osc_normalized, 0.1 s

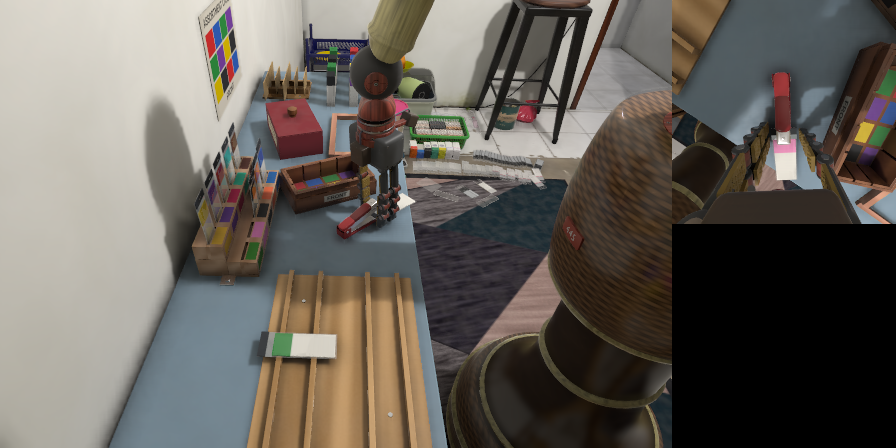R 525 -127 23, -7 -4 -100, 63 -77 -1, 48. Camera 611 536 553, -1 -76 -65, -100 1 0

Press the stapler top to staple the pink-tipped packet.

[0.000, 0.000, 0.000, 0.000, 0.000, 0.000, 0.28]
